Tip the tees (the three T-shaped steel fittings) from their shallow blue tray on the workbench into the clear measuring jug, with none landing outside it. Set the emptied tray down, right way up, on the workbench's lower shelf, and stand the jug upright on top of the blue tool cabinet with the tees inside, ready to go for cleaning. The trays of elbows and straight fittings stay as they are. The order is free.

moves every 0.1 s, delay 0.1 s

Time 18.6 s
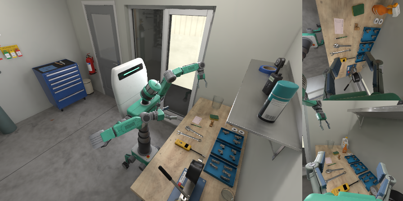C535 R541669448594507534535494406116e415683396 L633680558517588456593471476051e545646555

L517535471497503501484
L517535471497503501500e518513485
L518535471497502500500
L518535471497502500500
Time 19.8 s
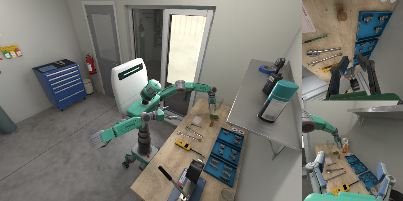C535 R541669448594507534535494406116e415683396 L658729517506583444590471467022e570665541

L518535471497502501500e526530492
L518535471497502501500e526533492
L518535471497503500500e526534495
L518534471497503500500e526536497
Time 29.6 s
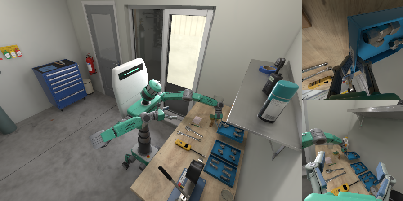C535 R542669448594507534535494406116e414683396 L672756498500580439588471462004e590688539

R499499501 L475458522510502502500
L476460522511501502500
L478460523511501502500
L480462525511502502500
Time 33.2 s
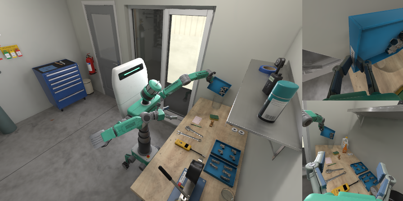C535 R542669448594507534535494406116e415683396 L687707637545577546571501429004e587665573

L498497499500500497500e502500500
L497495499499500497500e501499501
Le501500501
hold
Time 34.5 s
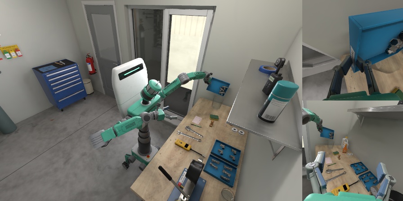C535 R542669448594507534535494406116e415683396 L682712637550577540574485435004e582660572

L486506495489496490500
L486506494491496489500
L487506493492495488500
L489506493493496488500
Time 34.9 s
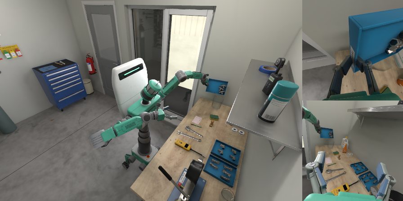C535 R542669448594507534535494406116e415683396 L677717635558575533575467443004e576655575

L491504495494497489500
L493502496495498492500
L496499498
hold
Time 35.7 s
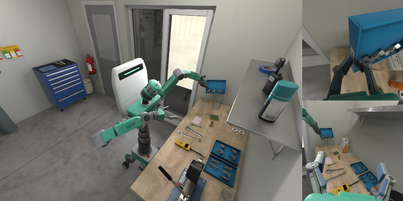C535 R542669448594507534535494406116e415683396 L674720633564571530574455449004e570651578

L485497495491504506500
L482498494489505507500
L480499494488506509500
L480498493488506510500
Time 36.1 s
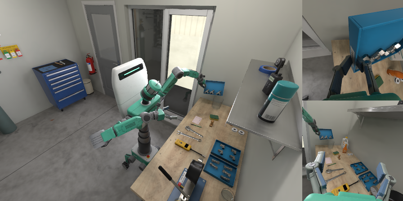C535 R542669448594507534535494407116e415683396 L668721631555582516576459449004e568649582

L480499493488505510500
L480499493489505510500
L480499493489505511500
L480499494489505512500e509505508
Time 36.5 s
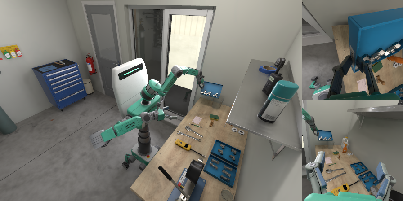C535 R542669448594507534535494406116e415683396 L660722628540592499579465449004e567648589

L480499494490505512500e513507502
L480499492490505512500e512507506
L479499492491505513500e510506511
L479499494491505513500e510506512
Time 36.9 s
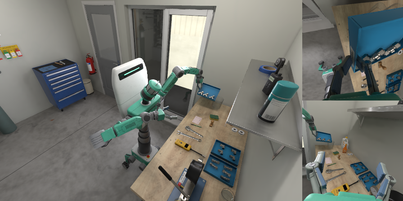C535 R542669448594507534535494406116e415683396 L652723626519597483581475446004e571651591

L479499495493505513500e511507510
L479499495495505514500e512508507
L479499495497505515500e513508503
L479499496499505515500e513508500
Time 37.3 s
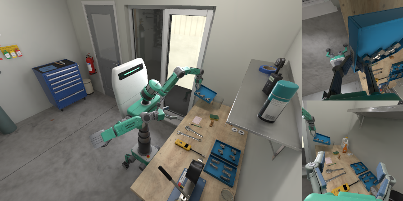C535 R542669448594507534535494406116e415683396 L644724624495597476580489441004e574653594

L479499497501505515500e513508497
L479500497502505515500e513509495
L480499498503506515500e513509494
L479499498503506515500e512508493
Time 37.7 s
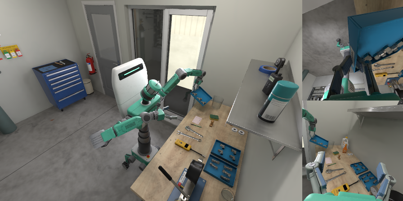C535 R542669448594507534535494406116e415683396 L636725623470593481575511435004e579656591

L479499498504505515500e512508491
L479499498504505514500e510508491
L479498497504505514500e508506494
L480498498504505513500e507505494
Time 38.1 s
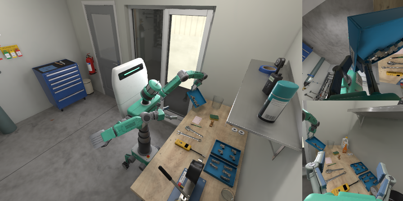C535 R542669448594507534535494406116e415683396 L627726622448585492565533431004e583660586

L483498499504504511500e507505494
L487499498503503508500e507506495
L493498499501502504500e505504497
L496497499e504502501
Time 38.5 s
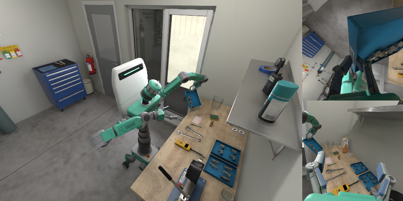C535 R542669448594507534535494406116e415683396 L622727622435576502554548431004e585661582

L498496500498500501500e503502505
Le503502505
L498497500498500501500
L498497499497499501500
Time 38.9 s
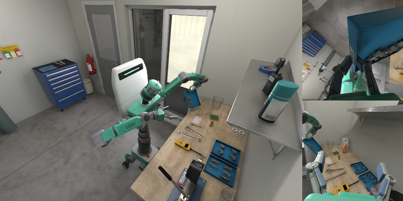C535 R542669448594507534535494406116e415683396 L622727622434575502553549431004e585662582

L496499495494498502500
L493501491491497503500
L490503486488495504500
L489505483486493504500
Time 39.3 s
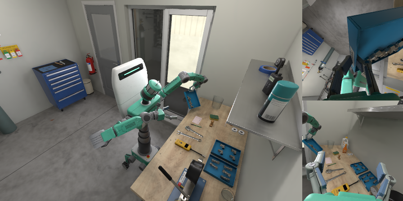C535 R542669448594507534535494406116e415683396 L620728619431572494554545429004e586662583

L488505481485492504500
L487506481484492504500
L487506480483492503500
L487507480483492503500
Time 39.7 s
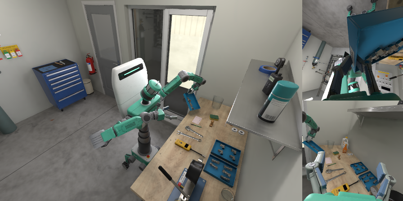C535 R542669448594507534535494406116e415683396 L615732611429564471560534427004e586662588

L487506479484491503500
L487507480484491503500
L487506480483491502500
L487506480483491502500
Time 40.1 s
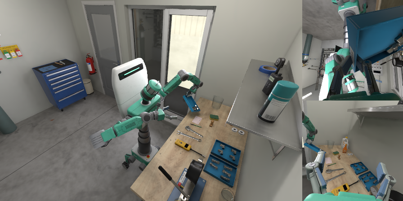C535 R542669448594507534535494406116e415683396 L610736602431552450568522430004e585661593

L487506481483492501500
L488506482484492501500
L490504484486493501500
L492502488489495500500
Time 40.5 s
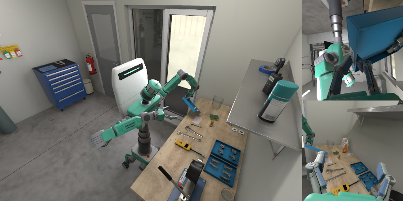C535 R542669448594507534535494406116e415683396 L605740594437536432576511436004e585662600

L495500493493497499500
hold
hold
L498497500497500498500
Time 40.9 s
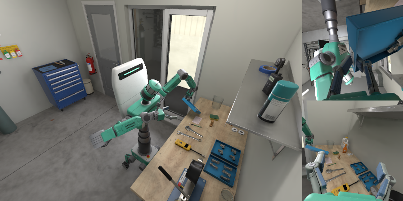C535 R542669448594507534535494406116e415683396 L604741591439531427578508438004e585663602

L499497501497500497500
L504494503500500494500
L509491506503500491500
L515487509506500489500
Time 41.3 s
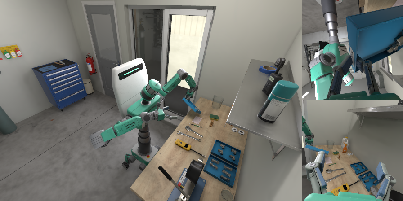C535 R542669448594507534535494406116e415683396 L606740593440536428578506438004e585662602

L519484512508501487500
L521482513509501485500
L522482514510501484500
L523482515510501484500
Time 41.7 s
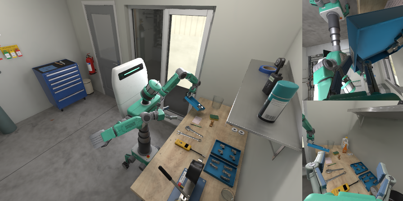C535 R542669448594507534535494406116e415683396 L615735598448557436578502438004e581658598

L524482514510502484500
L524481514510502485500
L524481515510501485500
L524480515510501484500
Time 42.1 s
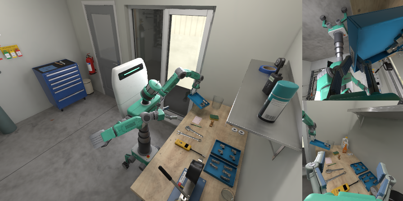C535 R542669448594507534535494406116e415683396 L626728604460577451577499436004e578655594

L524479515511501484500
L524478515511501484500
L524478515511501485500
L524477516511502485500
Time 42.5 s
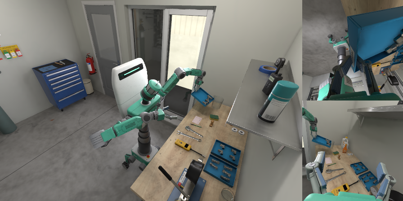C535 R542669448594507534535494406116e415683396 L637720611477592468575496434004e576654590

L524477516512502485500
L524477516512501485500
L524477515512501485500
L524477515512501485500
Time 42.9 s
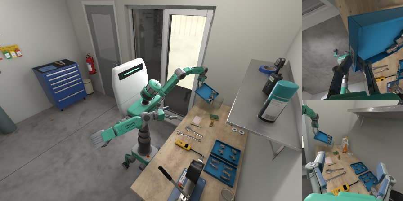C535 R542669448594507534535494406116e415683396 L648712618495599488573496432004e575653587

L524476515512501485500e503503486
L524475513512501485500e503503485
L524475511513501485500e501502488
L523476511513501485500e500502490
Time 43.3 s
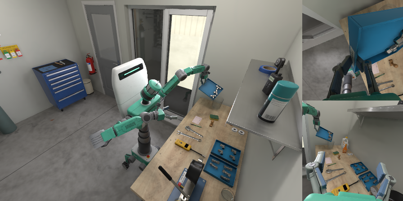C535 R542669448594507534535494406116e415683396 L660703625513599508571497430004e577655581

L524478511513500485500e502503489
L525486512513500485500e504504488
L526497515514500486500e507507488
L526511518514500487500e511511488
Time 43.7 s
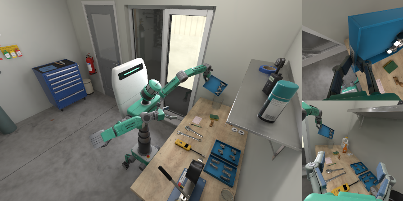C535 R542669448594507534535494406116e415683396 L671697630531590529570499429004e579657576

L526520519513499487500e514514487
L523521518511499488500e514514489
L517517514508499490500e513513492
L508508508504500494500e507508496
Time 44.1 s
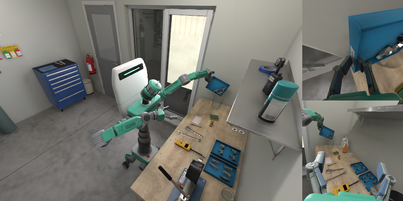C535 R542669448594507534535494406116e415683396 L683706638543578547571503430004e585663571

L500500502e502502500
L497495499499500497500e499498501
Le499498501
L497496499
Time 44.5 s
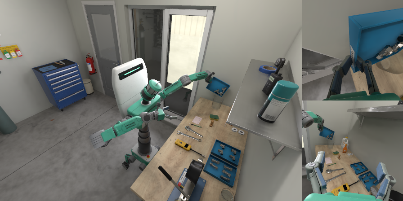C535 R542669448594507534535494406116e414683396 L684708639544575549571504430004e587665570

L498497500499500497500
L498496500
L497496499499500497500
L497496499
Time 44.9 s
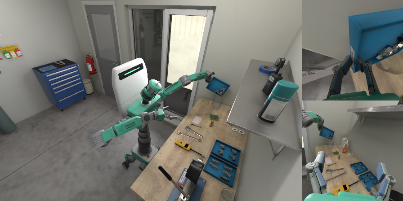C535 R542669448594507534535494406116e414683396 L684708639544575549571503430004e586665570

L498496499499500497500
hold
hold
L499497498501500496500
L500499496504499494500
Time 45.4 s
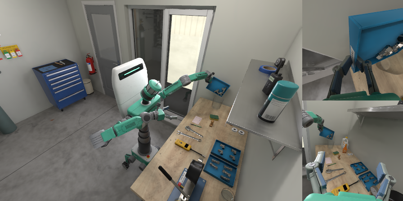C535 R542669448594507534535494406116e414683396 L684708639545575549571503430004e586665569

L501500494506499493500
L501500494508499492500
L500498495509500492500
L498497495510500492500
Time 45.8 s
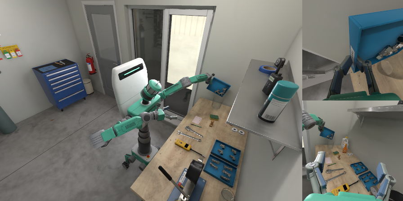C535 R542669448594507534535494406116e414683396 L686710638549566557573505431004e587668562

L496496494511500492500
L494496493511500492500
L493496490510500492500
L492497488511500492500
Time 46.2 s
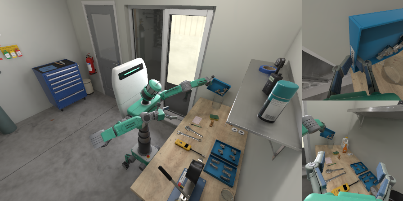C535 R542669448594507534535494406116e414683396 L685710635554551567573511433004e586673550

L491498487511499492500
L491501486511499493500
L493502488510500494500
L494502491508500495500
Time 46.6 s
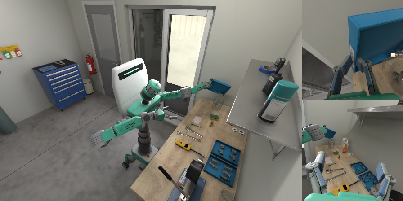C535 R542669448594507534535494406116e415683396 L682710630558533574575514435004e585684537

L495501496
L497499499
L499498501501500500500
hold
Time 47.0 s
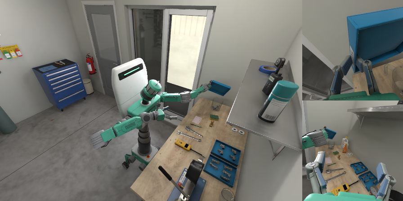C535 R541669448594507534535494406116e415683396 L681711627559525577575516436004e584690531

hold
L499499501500500500500
hold
L497494501498499502500
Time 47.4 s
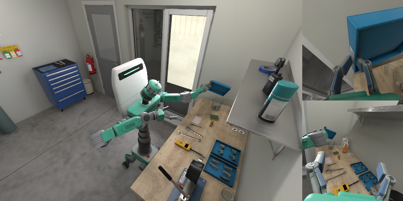C535 R541669448594507534535494406116e415683396 L681711627559524577575517436004e585691531

L494485501495498504500
L490478501492498506500
L486475500488498508500
L483477497486499508500
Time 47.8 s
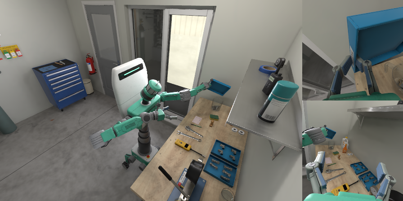C535 R542669448594507534535494406116e415683396 L679707627556533576575518437004e582683534

L481483493484500508500
L478490490484501508500
L477496487484503508500
L475501485484505508500
